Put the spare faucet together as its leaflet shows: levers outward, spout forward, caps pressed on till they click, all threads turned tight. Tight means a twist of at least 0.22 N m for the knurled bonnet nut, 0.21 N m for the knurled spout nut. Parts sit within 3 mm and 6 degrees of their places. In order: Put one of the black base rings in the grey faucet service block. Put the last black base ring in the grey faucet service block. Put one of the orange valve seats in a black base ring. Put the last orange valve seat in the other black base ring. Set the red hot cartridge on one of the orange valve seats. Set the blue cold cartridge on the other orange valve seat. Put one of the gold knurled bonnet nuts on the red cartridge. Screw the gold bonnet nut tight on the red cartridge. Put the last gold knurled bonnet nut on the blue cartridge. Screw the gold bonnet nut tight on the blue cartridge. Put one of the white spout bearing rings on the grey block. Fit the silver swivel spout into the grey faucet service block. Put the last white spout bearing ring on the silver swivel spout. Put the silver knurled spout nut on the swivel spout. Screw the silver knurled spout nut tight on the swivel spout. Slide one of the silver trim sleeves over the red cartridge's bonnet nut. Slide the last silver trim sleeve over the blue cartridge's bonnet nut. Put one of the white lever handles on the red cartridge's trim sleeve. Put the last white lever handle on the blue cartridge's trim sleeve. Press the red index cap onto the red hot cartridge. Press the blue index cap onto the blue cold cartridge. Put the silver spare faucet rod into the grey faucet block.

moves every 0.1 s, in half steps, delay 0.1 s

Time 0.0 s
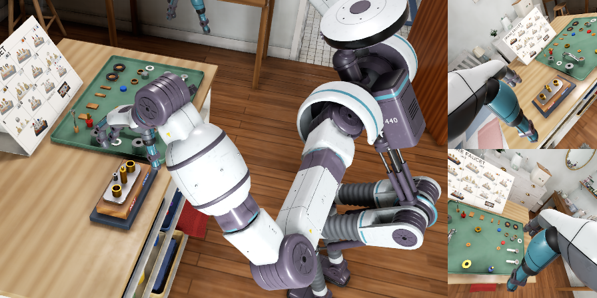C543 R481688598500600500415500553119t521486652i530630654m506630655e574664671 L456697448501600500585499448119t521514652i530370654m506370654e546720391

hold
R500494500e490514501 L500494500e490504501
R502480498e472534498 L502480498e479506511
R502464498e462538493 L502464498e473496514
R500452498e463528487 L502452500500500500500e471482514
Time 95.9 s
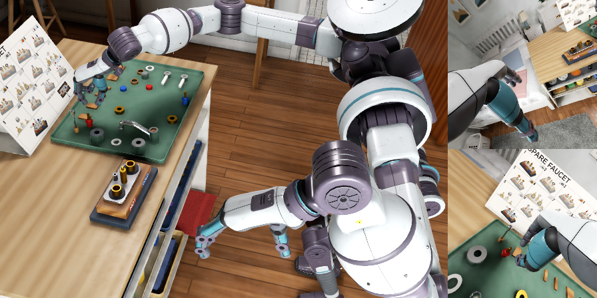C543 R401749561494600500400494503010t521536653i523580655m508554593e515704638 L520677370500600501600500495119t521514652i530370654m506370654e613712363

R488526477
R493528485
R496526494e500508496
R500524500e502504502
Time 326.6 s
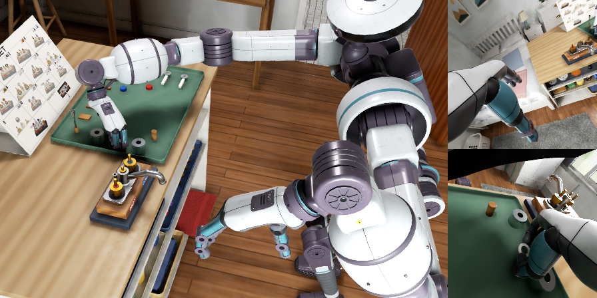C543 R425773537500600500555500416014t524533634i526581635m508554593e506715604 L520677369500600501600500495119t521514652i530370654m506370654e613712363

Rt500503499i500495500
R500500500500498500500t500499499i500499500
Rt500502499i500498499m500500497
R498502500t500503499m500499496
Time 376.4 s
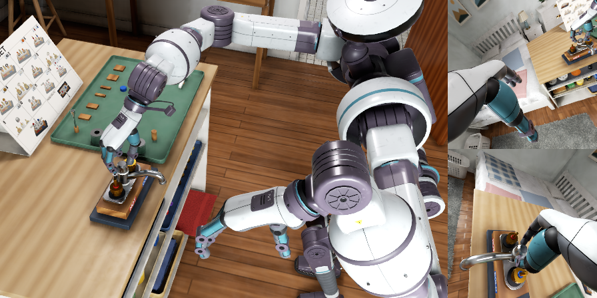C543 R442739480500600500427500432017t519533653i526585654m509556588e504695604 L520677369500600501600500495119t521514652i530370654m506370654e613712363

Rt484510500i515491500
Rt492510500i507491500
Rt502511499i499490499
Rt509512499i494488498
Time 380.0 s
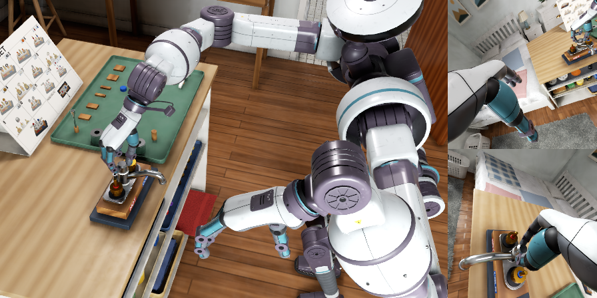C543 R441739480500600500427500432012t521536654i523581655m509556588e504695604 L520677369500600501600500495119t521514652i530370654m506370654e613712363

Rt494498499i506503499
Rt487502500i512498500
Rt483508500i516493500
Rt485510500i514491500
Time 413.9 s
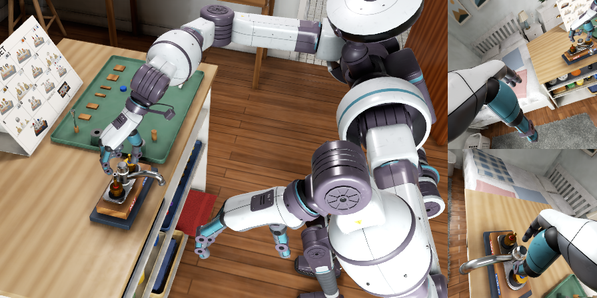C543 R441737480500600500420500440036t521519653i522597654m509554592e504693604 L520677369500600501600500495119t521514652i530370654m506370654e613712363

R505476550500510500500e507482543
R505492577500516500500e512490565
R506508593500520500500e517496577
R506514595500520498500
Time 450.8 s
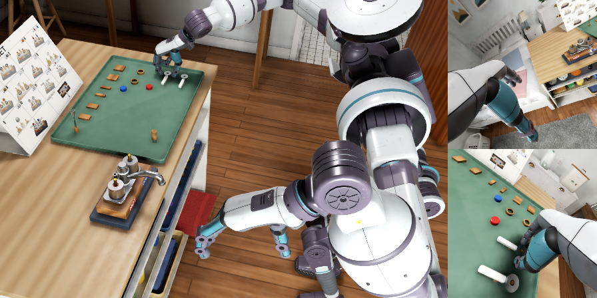C543 R458767639500600501402500521016t522533653i523585655m508554593e579703699 L520677369500600501600500495119t521514652i530370654m506370654e613712363

Rt500503500i501496500
Rt499500500i501496500
Rt500499500
Rt500504499m500500499
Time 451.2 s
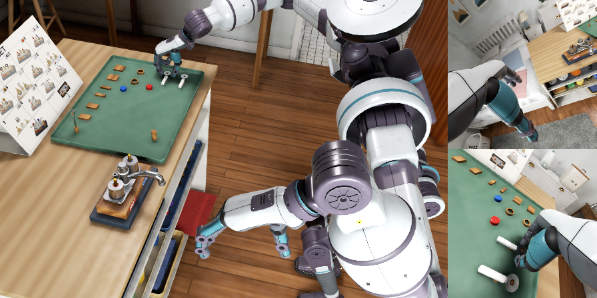C543 R458767639500600501402500521013t521534653i523581655m508554593e579703699 L520677369500600501600500495119t521514652i530370654m506370654e613712363

Rt501511498i500492498m500500496
Rt502517496i502487496
Rt502516496i502486496m500500496
Rt502517496i503485496m500500496
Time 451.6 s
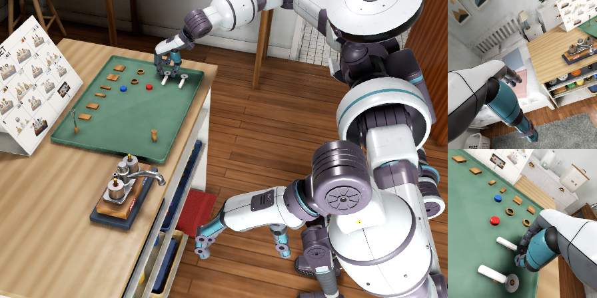C543 R458767639500600501402500521011t522536653i523580654m508555590e579703699 L520677369500600501600500495119t521514652i530370654m506370654e613712363

Ri502485496m500500496
Rm500500496
Rm500500496
hold
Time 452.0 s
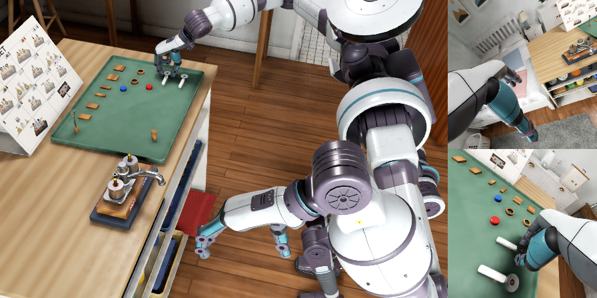C543 R459767639500600501402500521010t522537653i524580655m508555585e579703699 L520677369500600501600500495119t521514652i530370654m506370654e613712363

Rm500500496
hold
Rm500500497
R500494500m500501498
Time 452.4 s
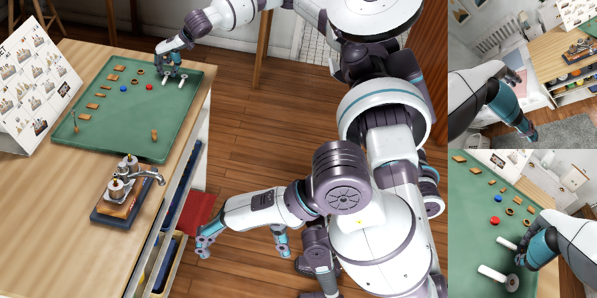C543 R459767639500600501402500521010t522537653i524580655m508555581e579703699 L520677369500600501600500495119t521514652i530370654m506370654e613712363

R500482500
R498468498
R498458494
R498446478
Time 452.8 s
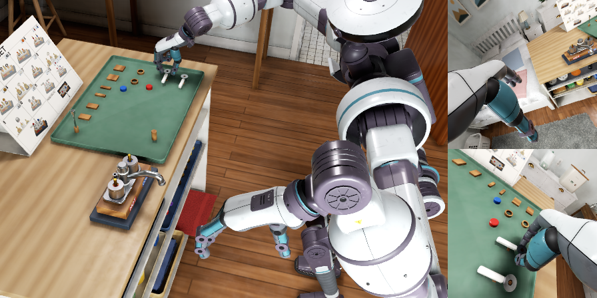C543 R458762639500600501402500521011t522537653i523580655m508556579e579702699 L520677369500600501600500495119t521514652i530370654m506370654e613712363

R495436456
R493436433e455482481
R490444417e440480472
R488452407e434484467
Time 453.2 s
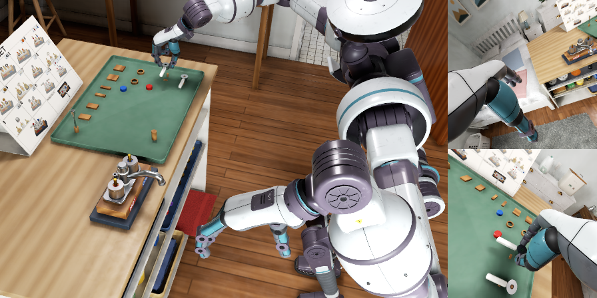C543 R457749628500600501402499521011t522537653i523580655m508556579e571698695 L520677370500600501600500495119t521514652i530370654m506370654e613712363

R489460401e430488463
R489466399e427488457
R489470397e423488451
R487472397e423488447
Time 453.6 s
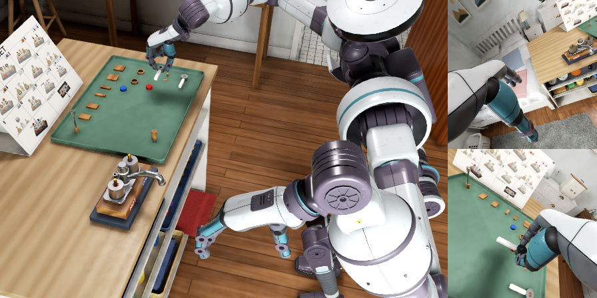C543 R455741607500600501402500521011t522537653i523580655m508556579e555696686 L520677369500600501600500495119t521514652i530370654m506370654e613711363

R489478397e424488441
R489478397e426486437
R489480397e430488437
R489482395e431492431
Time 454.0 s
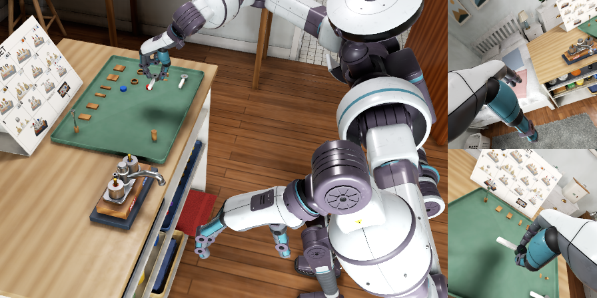C543 R452736584500600501402500521011t522537653i523580655m508556579e539693673 L520677369500600501600500495119t521514652i530370654m506370654e613712363

R487482395500502500500e433488427
R487484395e433486419
R489488395e439488420
R489488395e442490414
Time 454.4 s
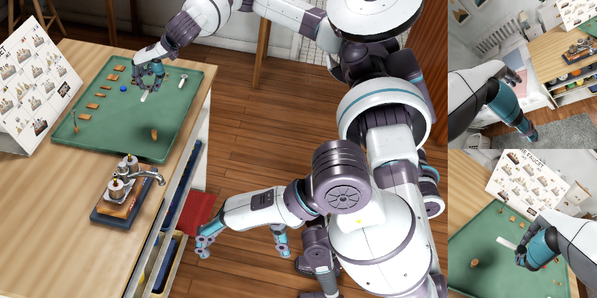C543 R450733562501600501402500522011t522537653i523580655m508556579e525691656 L520677369500600501600500495119t521514652i530370654m506370654e613712363

R487488395500500502500e448492416
R489492395e450494410
R489490395e454488407
R489492393e460488409
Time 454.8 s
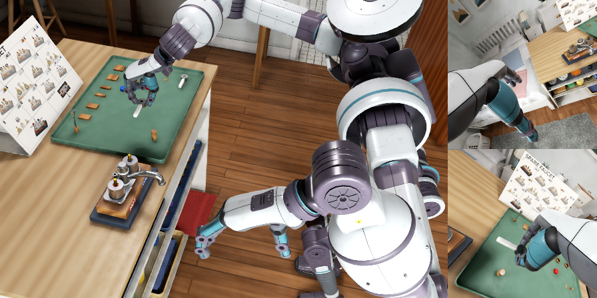C543 R447730539500600501402500522011t522537653i523580655m508556579e514688637 L520677369500600501600500495119t521514652i530370654m506370654e613712363

R489494393e464490407
R489496395e468496406
R487494395e473494402
R489496395e477496400
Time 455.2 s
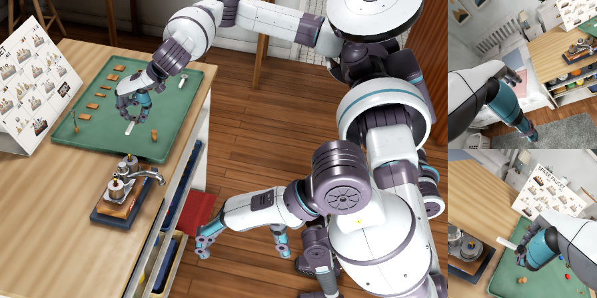C543 R444729516501600501402500522011t522537653i523580655m508556579e507687616 L520677369500600501600500495119t521514652i530370654m506370654e613712363

R489500395e481492396
R489502393e487494399
R489500393e491498397
R489506397e495498395
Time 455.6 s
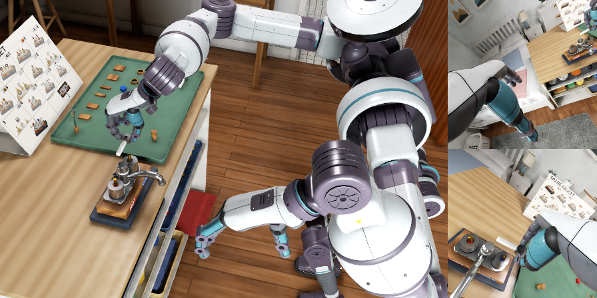C543 R442729493501600501402501522011t522537653i523580655m508556579e504686593 L520677369500600501600500495119t521514652i530370654m506370654e613712363

R489508399500502502500e503480398
R488512411e508470410
R491516425e509486426
R493520453
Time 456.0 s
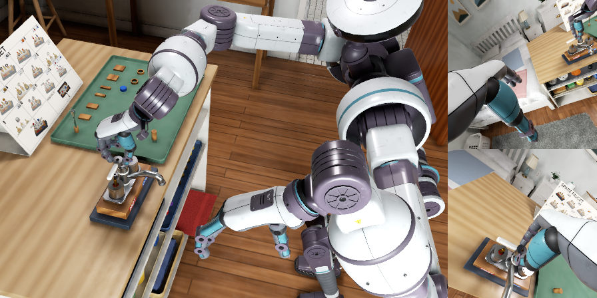C543 R439731473501600501403501523011t522537653i523580655m508556579e505682573 L520677369500600501600500495119t521514652i530370654m506370654e613712363

R496526478
R496522496498500502500
R500510500
hold
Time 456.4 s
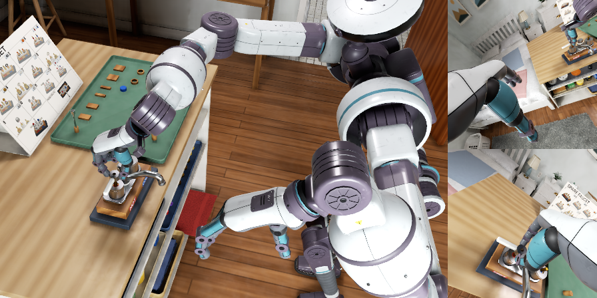C543 R439736468500600501403500523011t522537653i523580655m508556579e505684570 L520677369500600501600500495119t521514652i530370654m506370654e613712363

hold
hold
R500500500500504500500t503515496
R500500498498508500500
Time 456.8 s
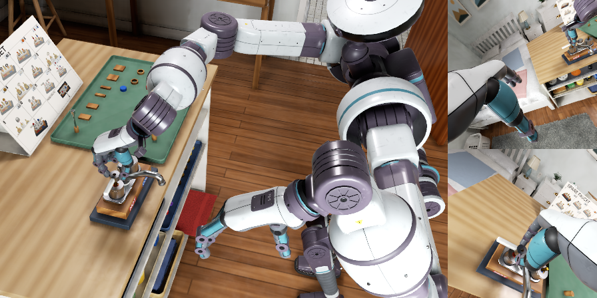C543 R439736468500600501403500523011t522537653i523580655m508556579e505684570 L520677369500600501600500495119t521514652i530370654m506370654e613712363

R500500496500508500500
R500502498
R500504500
R500504502
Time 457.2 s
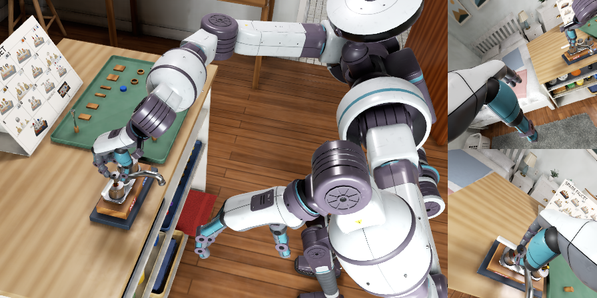C543 R439736467500600501404500527011t523537653i523580655m508556579e505685568 L520677369500600501600500495119t521514652i530370654m506370654e613712363

hold
R500502500
R500504500
R500504500
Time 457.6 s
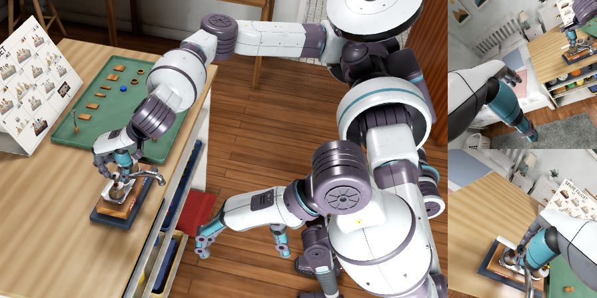C543 R439737467500600501404500527011t523537653i523580655m508556579e505685568 L520677369500600501600500495119t521514652i530370654m506370654e613712363

R500504500
R500500500
hold
hold
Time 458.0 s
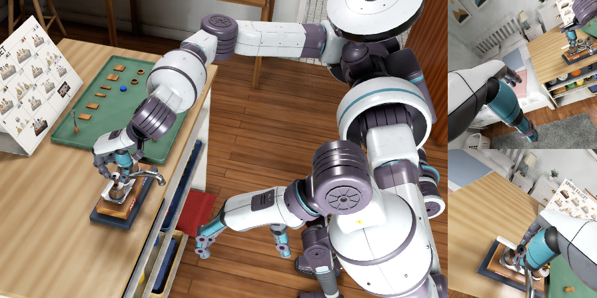C543 R439737467500600501404500527011t523537653i523580655m508556579e505685568 L520677369500600501600500495119t521514652i530370654m506370654e613712363

hold
hold
hold
Rt500515495
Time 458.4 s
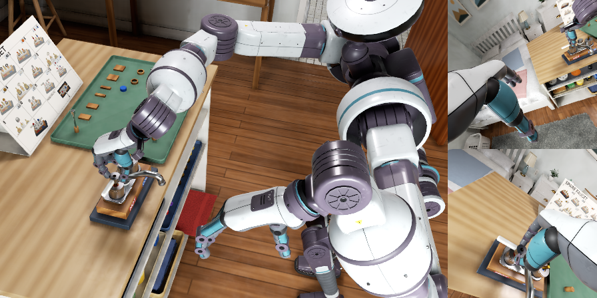C543 R439737467500600501404500527011t523537653i523580655m508556579e505685568 L520677369500600501600500495119t521514652i530370654m506370654e613712363

R498502502498500498500
R496502500
hold
R500500496
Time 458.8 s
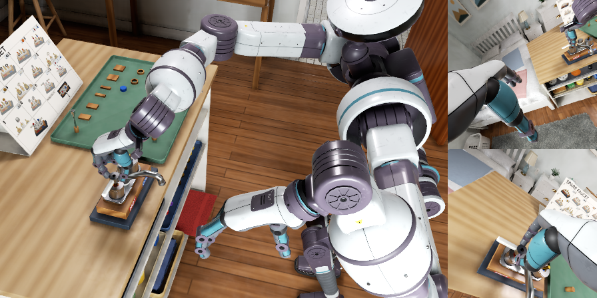C543 R438737467501600500404501527011t522537653i523580655m508556579e505686568 L520677369500600501600500495119t521514652i530370654m506370654e613712363

R502500496
R504500496
R504500500
R504502502
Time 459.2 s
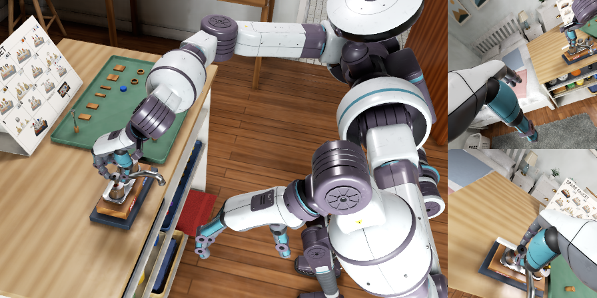C543 R439737467501600500404501527011t521537653i523580655m508556579e505686568 L520677369500600501600500495119t521514652i530370654m506370654e613712363

R502502504
R500502504
R498502504
R496500502
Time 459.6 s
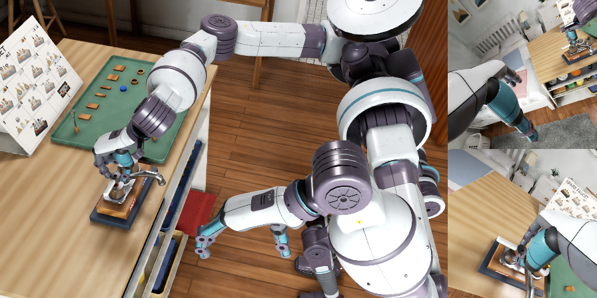C543 R439737468501600500404501527011t521537653i523580655m508556579e505686569 L520677369500600501600500495119t521514652i530370654m506370654e613712363

R494502500
hold
R502500498t503515496i502484495
hold
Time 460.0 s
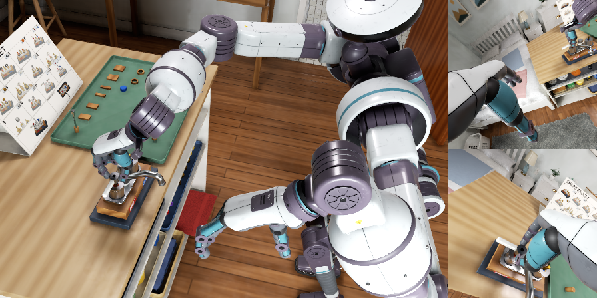C543 R439737467501600500404501527011t521537653i523581655m508556579e505686569 L520677369500600501600500495119t521514652i530370654m506370654e613712363

R502498498
hold
hold
hold
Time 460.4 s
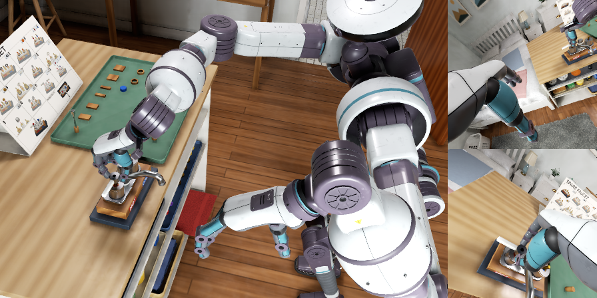C543 R439737467501600500404501527011t522537653i523580655m508556579e505686568 L520677369500600501600500495119t521514652i530370654m506370654e613712363

R502500498502500500500
R502502498
R502502498
R502504498
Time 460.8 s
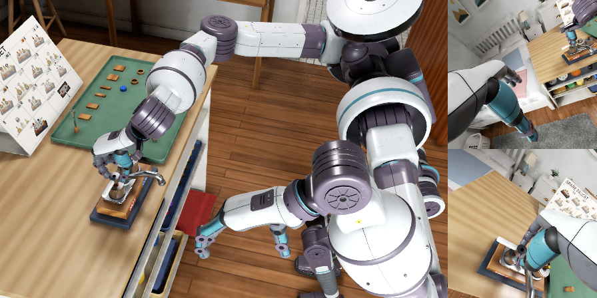C543 R439737467501600501404500527011t522537653i523581655m508556579e505686568 L520677369500600501600500495119t521514652i530370654m506370654e613712363

R502508498
R502512498
R500500500
R502494498
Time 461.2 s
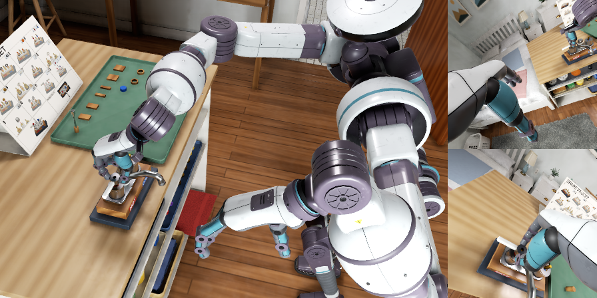C543 R439738468501600501404501527011t522537653i523581655m508556579e505687568 L520677370500600501600500495119t521514652i530370654m506370654e613712363

R502494498
hold
Rt501514496
hold
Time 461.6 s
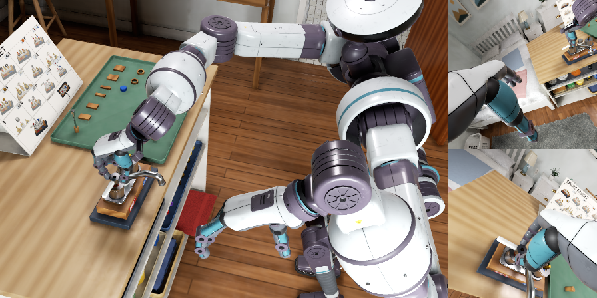C543 R439738467501600501404501527011t522537653i523581655m508556579e505686568 L520677369500600501600500495119t521514652i530370654m506370654e613712363

hold
R502502498500500502500
R502508498
R502512500
